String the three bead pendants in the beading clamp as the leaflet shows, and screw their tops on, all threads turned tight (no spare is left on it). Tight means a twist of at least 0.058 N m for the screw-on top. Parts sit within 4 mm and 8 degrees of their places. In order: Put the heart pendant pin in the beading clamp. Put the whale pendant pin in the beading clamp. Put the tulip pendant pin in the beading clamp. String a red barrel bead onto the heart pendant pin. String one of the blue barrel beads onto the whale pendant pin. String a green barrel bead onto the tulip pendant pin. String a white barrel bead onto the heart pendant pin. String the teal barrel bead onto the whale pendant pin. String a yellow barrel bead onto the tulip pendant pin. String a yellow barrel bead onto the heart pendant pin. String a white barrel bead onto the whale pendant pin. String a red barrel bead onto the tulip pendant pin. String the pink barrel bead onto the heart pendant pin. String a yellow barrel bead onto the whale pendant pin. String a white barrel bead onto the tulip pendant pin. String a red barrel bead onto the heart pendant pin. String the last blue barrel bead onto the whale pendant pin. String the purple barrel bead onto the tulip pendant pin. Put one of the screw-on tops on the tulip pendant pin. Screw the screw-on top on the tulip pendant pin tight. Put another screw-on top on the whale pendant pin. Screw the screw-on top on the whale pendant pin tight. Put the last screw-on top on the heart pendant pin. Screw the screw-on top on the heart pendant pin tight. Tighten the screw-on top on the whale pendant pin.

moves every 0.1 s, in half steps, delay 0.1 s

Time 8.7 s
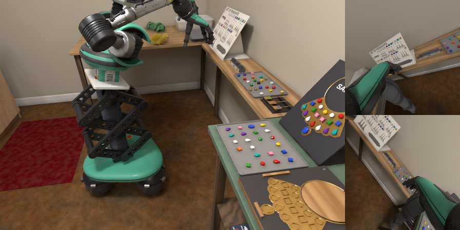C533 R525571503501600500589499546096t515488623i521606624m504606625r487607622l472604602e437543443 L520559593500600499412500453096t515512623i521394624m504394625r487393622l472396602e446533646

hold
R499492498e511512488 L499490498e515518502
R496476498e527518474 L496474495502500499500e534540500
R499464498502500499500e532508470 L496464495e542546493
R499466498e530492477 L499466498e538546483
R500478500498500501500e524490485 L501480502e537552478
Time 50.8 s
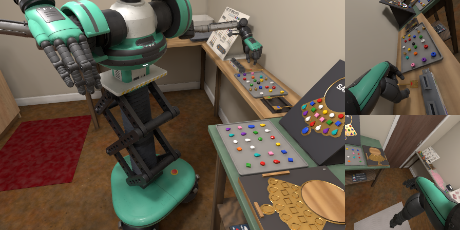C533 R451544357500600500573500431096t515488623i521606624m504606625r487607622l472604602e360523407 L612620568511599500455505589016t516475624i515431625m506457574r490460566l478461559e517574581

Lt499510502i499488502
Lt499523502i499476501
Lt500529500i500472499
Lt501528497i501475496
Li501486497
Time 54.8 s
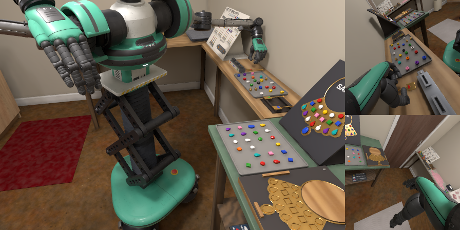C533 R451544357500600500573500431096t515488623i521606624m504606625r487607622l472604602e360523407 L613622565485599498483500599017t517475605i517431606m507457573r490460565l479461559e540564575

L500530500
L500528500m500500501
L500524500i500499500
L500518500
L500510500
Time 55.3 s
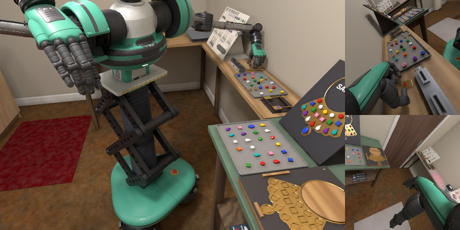C533 R451544357500600500573500431096t515488623i521606624m504606625r487607622l472604602e360523407 L613629565485599498483500599019t517476606i517429607m506457574r490460566l479461560e541565573

hold
hold
hold
hold
hold
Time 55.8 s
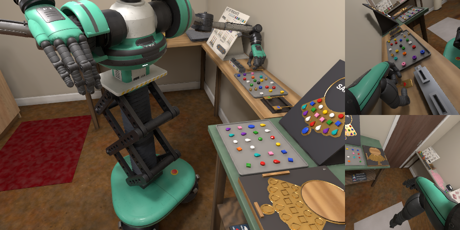C533 R451544357500600500573500431096t515488623i521606624m504606625r487607622l472604602e360523407 L613630565485599498483500599019t517476606i517429607m506457574r490460566l479461560e541565573

L500506500
L499514498
L499516498
L500514500
hold
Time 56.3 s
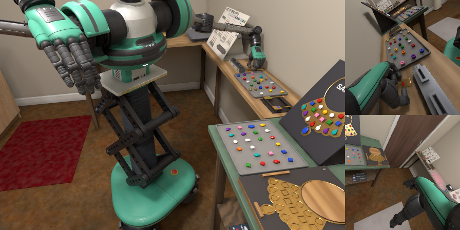C533 R451544357500600500573500431096t515488623i521606624m504606625r487607622l472604602e360523407 L613633565485599498483500599019t517476606i517429607m506457574r490460566l479461560e542566572

L500502500
hold
hold
hold
L500502500i500500501
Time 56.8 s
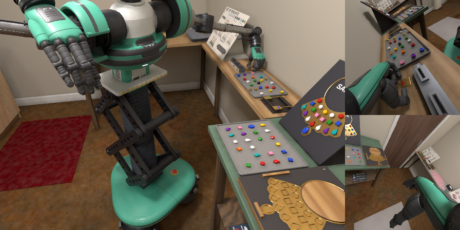C533 R451544357500600500573500431096t515488623i521606624m504606625r487607622l472604602e360523407 L613633565485599498483500599019t517476606i517429607m506457574r490460566l479461560e542566572

hold
L500502500i500500501
hold
hold
Lt501495500i501505500
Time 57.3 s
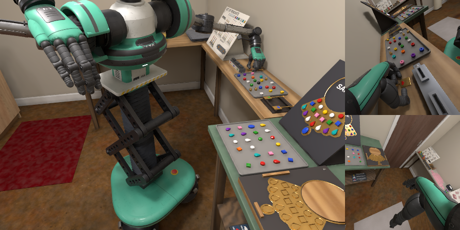C533 R451544357500600500573500431096t515488623i521606624m504606625r487607622l472604602e360523407 L613633565485599497483500599018t517476606i517430608m506457574r490460566l479461560e542566572

hold
Li501505500
Li500505500
Lt500499500i500505500
Lt500503500i500501500
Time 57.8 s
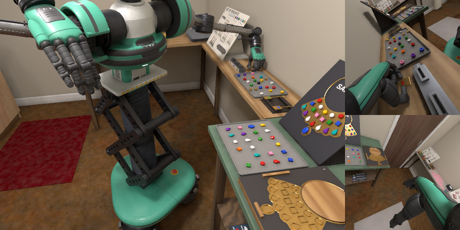C533 R451544357500600500573500431096t515488623i521606624m504606625r487607622l472604602e360523407 L613633565485599497483500599011t518472607i518436608m506457574r490460566l479461560e542566572

L500502500t499500499i500502499m500500499r500500499l500500499
Lt500498498i501503498m500500497r500500497l500500497
Lt500496499i500504499l501500497
Lm500500497r500500497
L500502500m500500497r500500497l501499498
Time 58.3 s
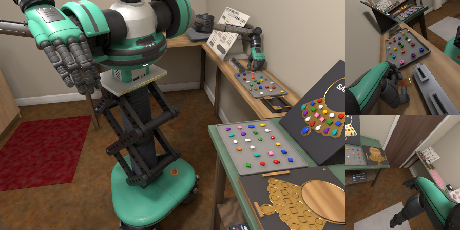C533 R451544357500600500573500431096t515488623i521606624m504606625r487607622l472604602e360523407 L613633565485599498483500599010t517472606i518437608m506456571r490460563l479461557e542566572

Li501505498m500500497l500500498
Lm500500497r500500497l500500498
Lm500500497r500500497l500500498
L500502500
Lm500499498r500499498l500499498
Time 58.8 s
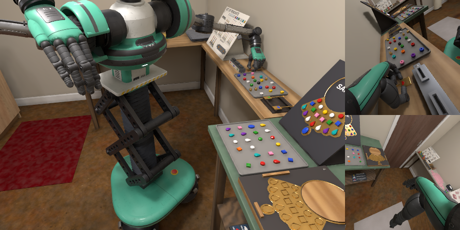C533 R451544357500600500573500431096t515488623i521606624m504606625r487607622l472604602e360523407 L613633565485599498483500599010t518471606i518436608m506456566r490460559l479460554e542566572

hold
hold
L500494500m500500499r499499499l500499499
L500486500
L500478500
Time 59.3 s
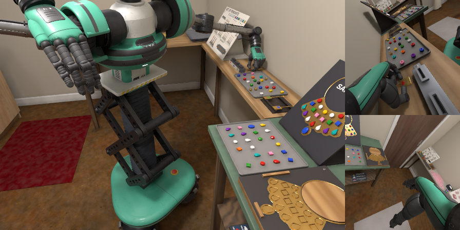C533 R451544357500600500573500431096t515488623i521606624m504606625r487607622l472604602e360523407 L613632565485599498483500599010t518471607i518437608m506456565r490458557l478459552e541566572

L498474501
L499474498
L500476500
L500484500
L500492500498500501500
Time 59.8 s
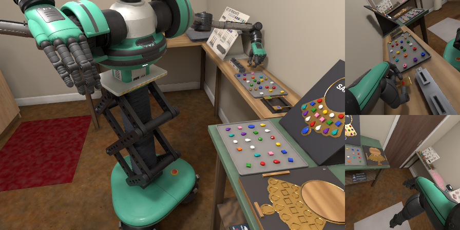C533 R451544357500600500573500431096t515488623i521606624m504606625r487607622l472604602e360523407 L613626565485599498483500599010t518471607i518437608m506456565r490458557l478459552e540565574

hold
hold
hold
hold
hold
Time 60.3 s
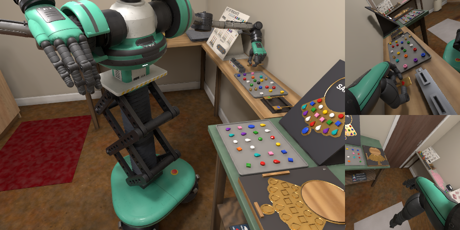C533 R451544357500600500573500431096t515488623i521606624m504606625r487607622l472604602e360523407 L613626565484599497483500599010t518471607i518437608m506456565r490458557l478459552e540565574

L491486505501500489500
L482470513503500476500
L476464521504500468500
L476464524504500465500
L478472524504498465500
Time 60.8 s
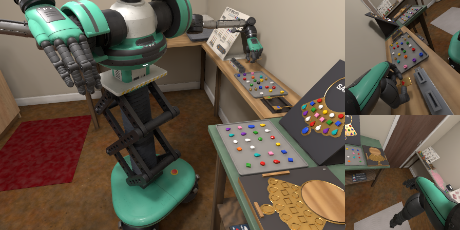C533 R451544357500600500573500431096t515488623i521606624m504606625r487607622l472604602e360523407 L609619569507600500483501599010t518471607i518437608m506456565r490458557l478459552e524569581

L481480524502498466500
L484486524502500466500e433522505
L484486524504500465500
L483486526504500465500
L483488526504498465500
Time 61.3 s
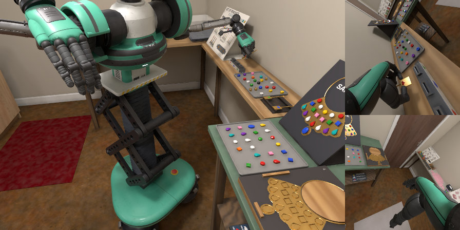C533 R451544357500600500573500431096t515488623i521606624m504606625r487607622l472604602e360523407 L605614576539592503483504598010t518471607i518437608m506456565r490458557l478459552e505576581

L484492524504498465500
L483494523504500465500
L483496523503500463500
L481498521503500463500
L481502521504498465500
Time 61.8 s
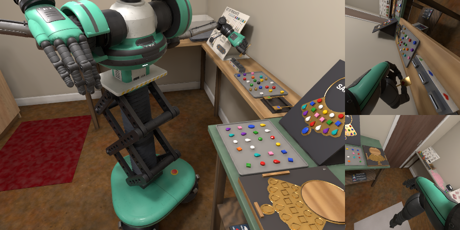C533 R451544357500600500573500431096t515488623i521606624m504606625r487607622l472604602e360523407 L602612583567574507483506598010t518471607i518437608m506456565r490458557l478459552e492586575

L481502521504498465500
L481504521504500465500
L483504520504500465500
L483504520504500465500
L483506523504498465500
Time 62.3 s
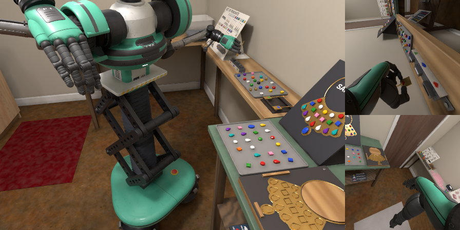C533 R451544357500600500573500431096t515488623i521606624m504606625r487607622l472604602e360523407 L597612589588547510485508598010t518471607i518437608m506456565r490458557l478459552e485596564

L484510524504498465500
L487516525502500466500
L493520522502500472500
L496520520503500479500
L498514513502500487500
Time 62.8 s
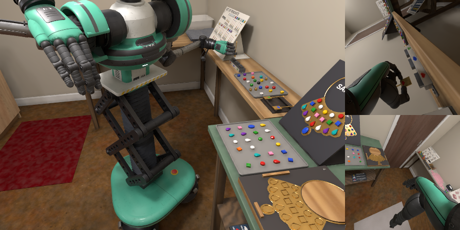C533 R451544357500600500573500431096t515488623i521606624m504606625r487607622l472604602e360523407 L595615595597520511486510599010t518471607i518437608m506456565r490458557l478459552e488603556

L501506507500500494500t498498498r500499500
hold
L498500501
hold
hold
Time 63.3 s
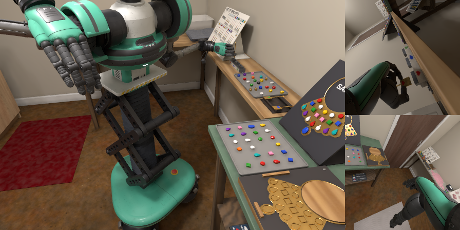C533 R451544357500600500573500431096t515488623i521606624m504606625r487607622l472604602e360523407 L594616596598518511487510599010t517471607i518437608m506456565r490458557l478459552e489603556

hold
hold
hold
L500502500
L502506499
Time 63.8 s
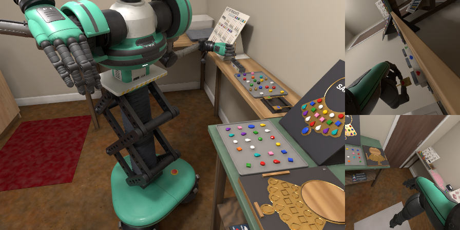C533 R451544357500600500573500431096t515488623i521606624m504606625r487607622l472604602e360523407 L594616596598518512487510599010t517471607i518437608m506456565r490458557l478459552e489603556

L502510499501500502500
L500510500
L500508500
L500506500
L500506500
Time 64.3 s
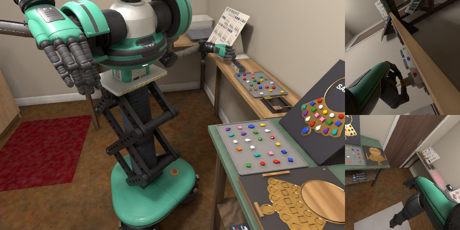C533 R451544357500600500573500431096t515488623i521606624m504606625r487607622l472604602e360523407 L595619596598518512487509599010t517471607i518437608m506456565r490458557l478459552e489604556

L500508500
L502510499
L500510500
L500510500
hold
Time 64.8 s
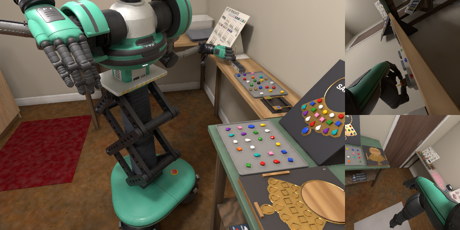C533 R451544357500600500573500431096t515488623i521606624m504606625r487607622l472604602e360523407 L595621596598518512486509599010t517471606i518436608m506456565r490458557l478459552e490604555

hold
Lt500499499i501504498
Li500502499
Lt500501500i500499500
hold
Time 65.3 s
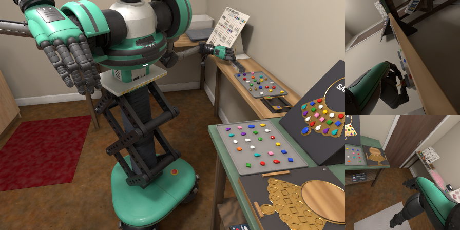C533 R451544357500600500573500431096t515488623i521606624m504606625r487607622l472604602e360523407 L595622596598518512486509599011t516471606i518436608m506456565r490458557l478459552e490604555

Lt500502500i500498500
Lt500503500i500496500m500500501
Lt500503500i499495500m500501505r500502503l501502503
Lm500500506r500503504
L500498500m500500506r500502507l501502504
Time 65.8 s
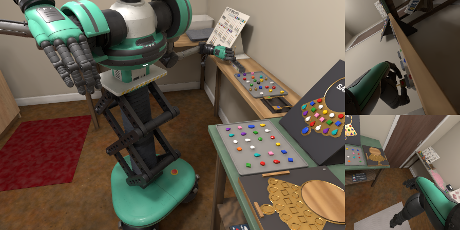C533 R451544357500600500573500431096t515488623i521606624m504606625r487607622l472604602e360523407 L595622596598518512486509599016t516475606i517431608m506456569r490459560l479460554e490604555

L487496498m500500505l500501505
L472492495i500500499e472498495
L470484484500500506500r500500502l500500503
L475480469499500514500m500500501
L486476451498502523500t501500500r500500501
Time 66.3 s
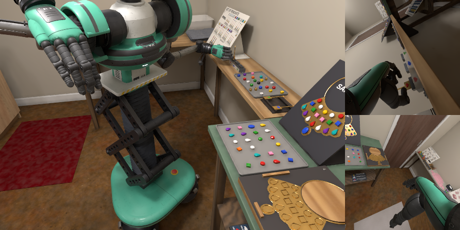C533 R451544357500600500573499431096t515488623i521606624m504606625r487607622l472604602e360523407 L589619592597523512486509599017t516475606i517431607m506456574r490460565l479461559e482603553

L497474439495502528500
L502474435495502531500
L503474434496504532500
L503474434496504532500
L503474436495502531500
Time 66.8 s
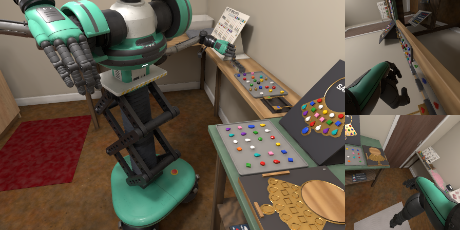C533 R451544357500600500573500431096t515488623i521606624m504606625r487607622l472604602e360523407 L589613575586551509485507599017t517475606i517431607m506456574r490460566l479461559e474598557

L502476445494502527500
L503482458497502521500e499476530
L500490476498502513500
L501496492
hold
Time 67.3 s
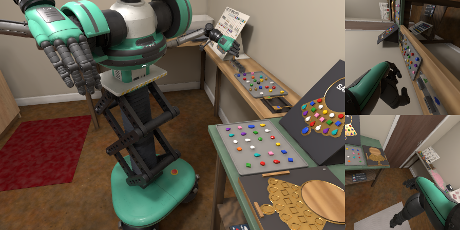C533 R451544357500600500573500431096t515488623i521606624m504606625r487607622l472604602e360523407 L589610565576564507485507599017t517475606i517431607m506456574r490460566l479461560e473593562

hold
hold
Lt500501503i499498505
Lt501509512i498488514
Lt501522517i498474517
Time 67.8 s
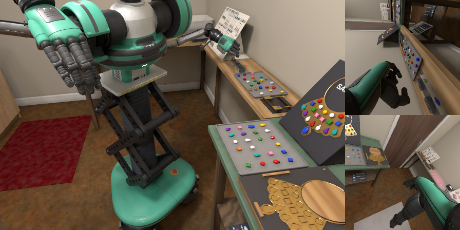C533 R451544357500600500573500431096t515488623i521606624m504606625r487607622l472604602e360523407 L589610565577564506485508599021t518477611i516427614m506456574r490460566l479461560e474593562

Lt500530514i499472511
Lt498528505i501478502
Li501489499
Lt498507498
hold
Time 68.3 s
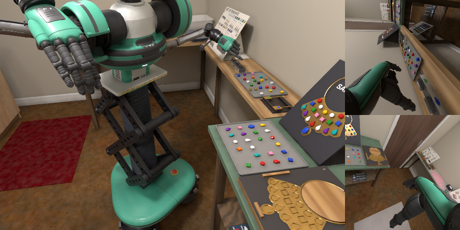C533 R451544357500600500573500431096t515488623i521606624m504606625r487607622l472604602e360523407 L589610565577564506485508599071t516511623i515395624m506456574r490460566l479461560e474593562

hold
hold
hold
hold
hold
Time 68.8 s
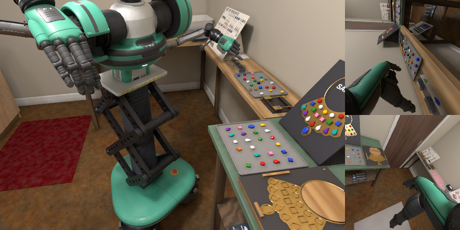C533 R451544357500600500573500431096t515488623i521606624m504606625r487607622l472604602e360523407 L589610565577564506485508599072t516512623i515395624m506456574r490460566l479461560e474593562

hold
hold
hold
hold
hold
